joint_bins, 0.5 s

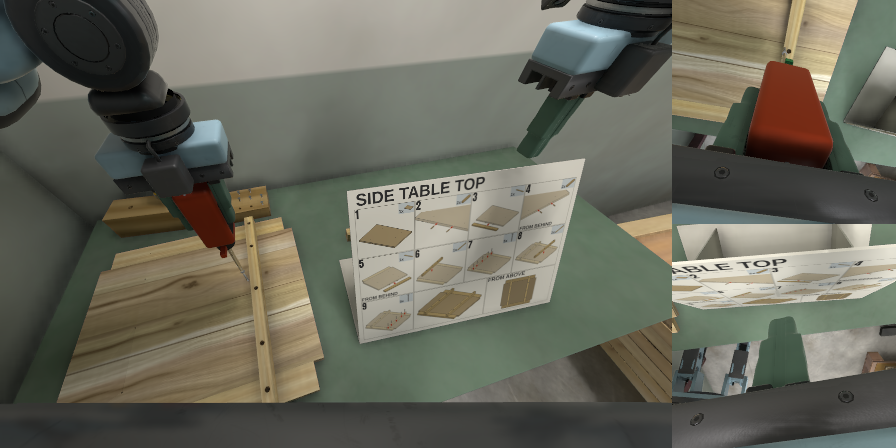R joints 143 48 -89 103 -68 106 -142, 463 -246 344, 1 0 -100, 34 -94 1, 0. L joints 149 43 -106 117 114 -86 86, 418 175 263, -1 0 -100, 26 -97 0, 42. Torso joints 405. Base. Head 0 50. Camera 191 0 516, 64 0 -77, 0 -100 0

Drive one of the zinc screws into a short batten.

128 128 128 128 128 128 128 1 121 122 126 135 121 136 139 74 128 128 128 128 128 128
